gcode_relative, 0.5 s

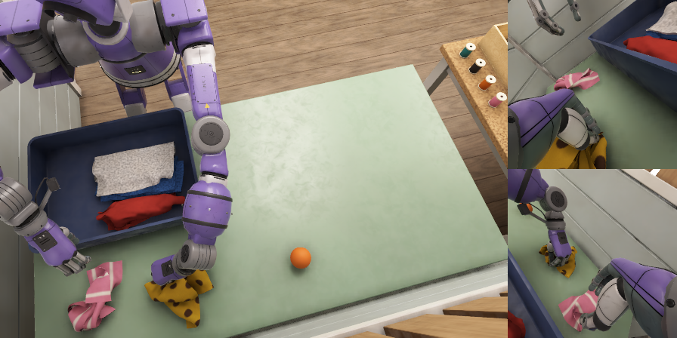R 547 -203 173, 0 1 -100, 93 37 0, 42, tips 15 18 124, 21 75 125, 4 75 125, -12 76 122. L 626 -17 14, 1 0 -100, -4 100 0, 0, tips 13 -40 124, 21 -49 125, 4 -49 124, -12 -47 121. Base. Camera 771 187 1040, -36 9 -93, 24 97 1

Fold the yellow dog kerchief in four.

T1 G91 G1 X0.0 Y0.0 Z0.0 A0.0 B0.0 C0.0 S42.7
T2 G91 G1 X-0.6 Y0.4 Z8.6
T2 M100 (thumb) -0.1 -1.7 -0.9
T2 M100 (index) 0.2 1.3 -0.5
T2 M100 (middle) -0.1 1.0 -0.1
